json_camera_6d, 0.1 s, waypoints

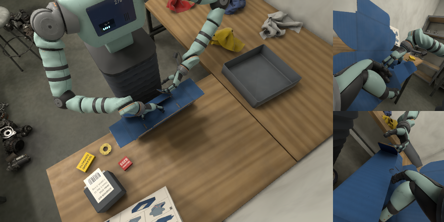R -70 19 958, 12 52 85, 90 -42 13, 81, tips 13 -10 102, 18 90 104, 3 93 104. L -17 -127 975, -85 35 39, -14 -87 47, 27, tips 13 -18 105, 18 -62 106, 4 -52 103. Base. Camera 1710, -6 -45 -89
{"right": {"position": [-0.070, 0.019, 0.958], "rotation": [-0.421, -0.745, 0.517, 0.899, -0.418, 0.130], "gripper": 0.081, "thumb": [0.013, -0.010, 0.102], "index": [0.018, 0.090, 0.104], "middle": [0.003, 0.093, 0.104]}, "left": {"position": [-0.017, -0.127, 0.975], "rotation": [-0.504, -0.346, -0.791, -0.138, -0.872, 0.469], "gripper": 0.027, "thumb": [0.013, -0.018, 0.105], "index": [0.018, -0.062, 0.106], "middle": [0.004, -0.052, 0.103]}, "base": [0.000, 0.000, 0.000]}

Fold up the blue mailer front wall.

{"right": {"position": [-0.071, 0.022, 0.968], "rotation": [-0.424, -0.751, 0.507, 0.899, -0.415, 0.136], "gripper": 0.074, "thumb": [0.019, -0.007, 0.103], "index": [0.018, 0.089, 0.104], "middle": [0.007, 0.088, 0.106]}, "left": {"position": [-0.013, -0.119, 0.977], "rotation": [-0.505, -0.335, -0.796, -0.140, -0.878, 0.458], "gripper": 0.040, "thumb": [0.013, -0.018, 0.104], "index": [0.017, -0.062, 0.105], "middle": [0.001, -0.082, 0.105]}, "base": [0.000, 0.000, 0.000]}
